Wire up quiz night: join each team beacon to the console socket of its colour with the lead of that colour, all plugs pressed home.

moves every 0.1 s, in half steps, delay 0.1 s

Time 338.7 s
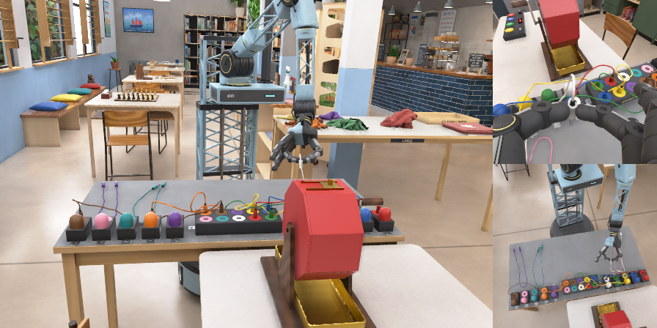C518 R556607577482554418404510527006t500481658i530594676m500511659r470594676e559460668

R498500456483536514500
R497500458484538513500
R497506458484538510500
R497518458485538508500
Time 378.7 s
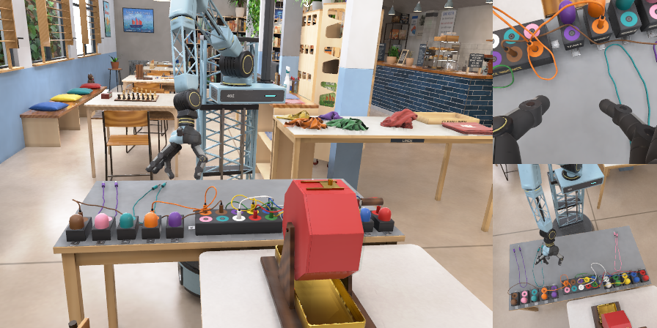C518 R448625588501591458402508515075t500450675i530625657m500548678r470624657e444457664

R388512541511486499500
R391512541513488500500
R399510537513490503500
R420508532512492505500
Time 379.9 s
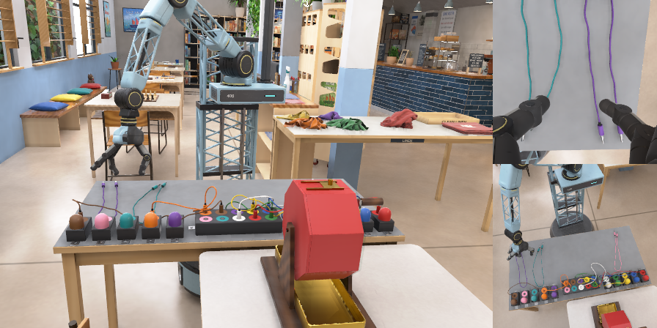C518 R391631611498599488400497492075t500450675i530625657m500548678r470625657e428464670

R398512533536484513500e513552451
R402512534536484513500e512558449
R406512533538484514500e512562449
R410518534535484514500e508570451
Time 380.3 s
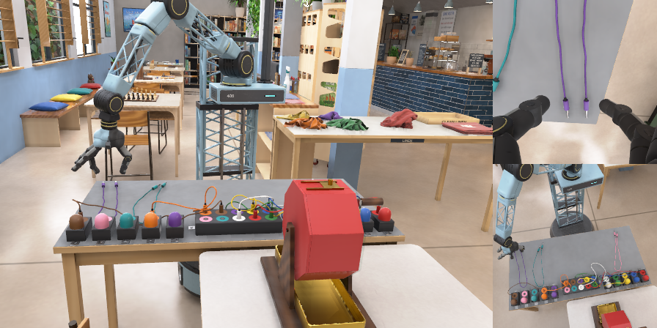C518 R368634620490598516403493478075t500450675i530625657m500548678r470625657e429477659

R419526533531486513500e502572457
R444538534522490508500
R472542529512494505500
R493528518
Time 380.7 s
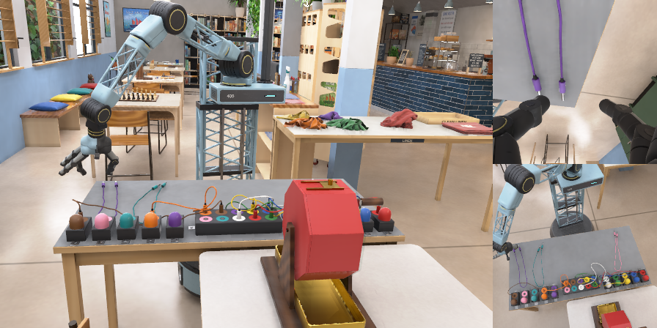C518 R356641627483594530405493470075t500450675i530625657m500548678r470625657e428489654

hold
hold
hold
hold
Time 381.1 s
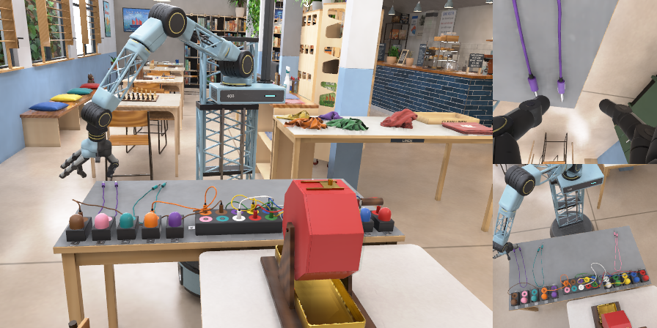C518 R356642628482594530405492469075t500450675i530625657m500548678r470625657e428490653

hold
hold
R503500500
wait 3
R498518499
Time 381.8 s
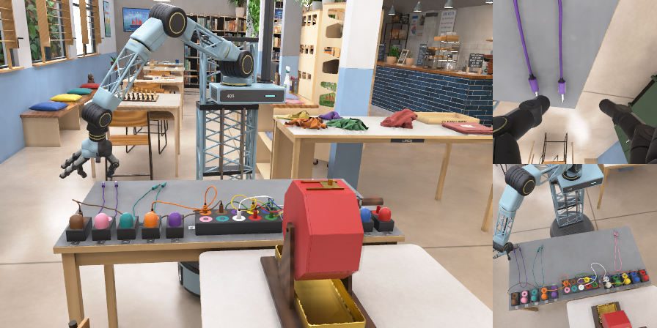C518 R356642628482594530405492469075t500450675i530625657m500548678r470625657e428490653

R498538499500502500500
R498548499
R500542500500502500500
R510526503
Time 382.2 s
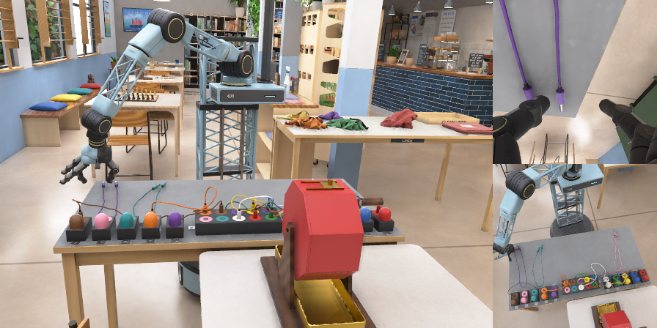C518 R355650627483594530405492470075t500450675i530625657m500548678r470625657e427496651

R525516508
R536504510499500502500
R539502513
R528502511t500499501
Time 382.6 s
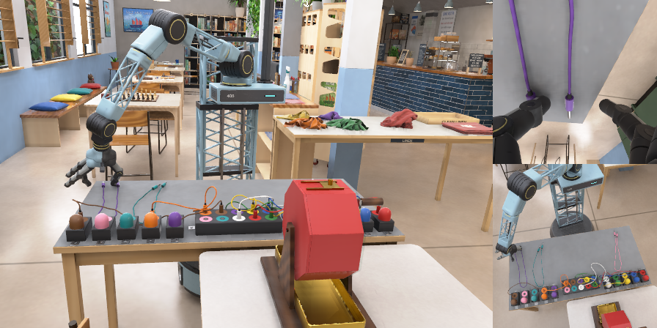C518 R361652629483594530405492471073t500451675i530625657m500548678r470625657e430495650

R507502504
R475502492t500498501
R451502484t500497501
R451504484
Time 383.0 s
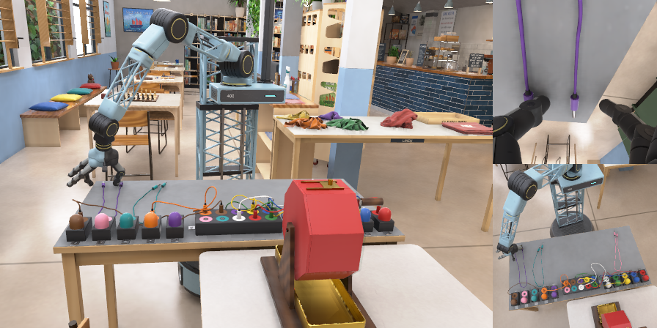C518 R358652628483594530405492471075t500449676i530625657m500548678r470625657e428496650

R468504491
R484504497t500502500
R489502498t500503500
R493504499t500504500
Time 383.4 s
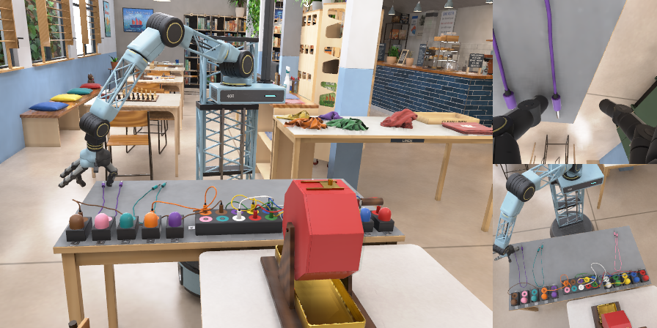C518 R354652627484594530405493471077t500447676i530625657m500548678r470625657e425499651

Rt500504500
Rt500504500
Rt500505500
hold
R502502501500500500500t500504500m500497497
R509502505501500498500t500506495m500493492
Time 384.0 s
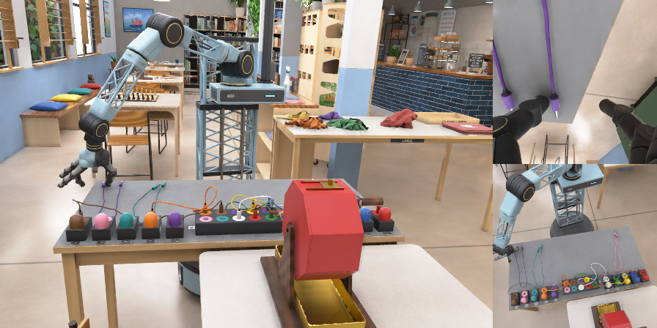C518 R354652627484594530405493471075t500449676i530625657m500548678r470625657e425499651

R513506509503500497500t500509489m500491487
R516514512502500494500t500510485m500490486
R515518513t500510486m500490490
R511520512t500509491m500490495
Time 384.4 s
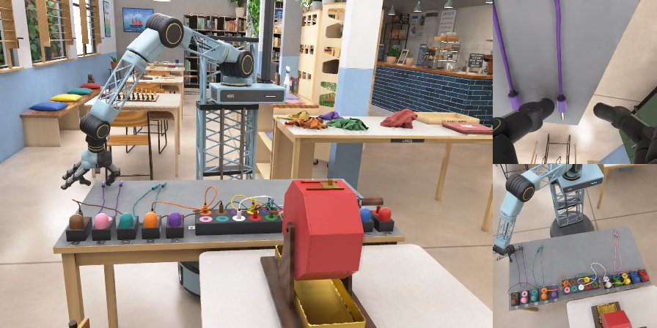C518 R356654628487594532404496471052t500460665i530625657m500535663r470625657e425500651

R511516509m500490498
R509510505t500504498m500494499
R506506502t500503501m500495500
R506504502t500505502m500496500
